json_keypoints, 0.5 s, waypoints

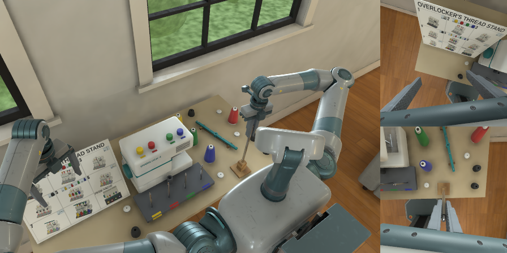R 398 -290 280, 0 0 -100, -17 -99 0, 11. L 482 479 398, 0 0 -100, 41 -91 0, 128. Base. Camera -146 424 1204, 56 -40 -72, -56 -83 3
{"right": {"points": [398.2, -290.6, 400.3, 400.8, -275.0, 280.3, 395.4, -305.6, 280.2]}, "left": {"points": [481.8, 478.9, 518.4, 513.0, 411.9, 398.4, 451.7, 546.6, 398.5]}, "base": [0.0, 0.0, 0.000]}

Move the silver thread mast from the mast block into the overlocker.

{"right": {"points": [405.0, -274.0, 496.8, 406.7, -263.7, 376.8, 403.2, -283.9, 376.8]}, "left": {"points": [481.6, 479.4, 518.3, 512.9, 412.3, 398.3, 451.6, 546.9, 398.3]}}
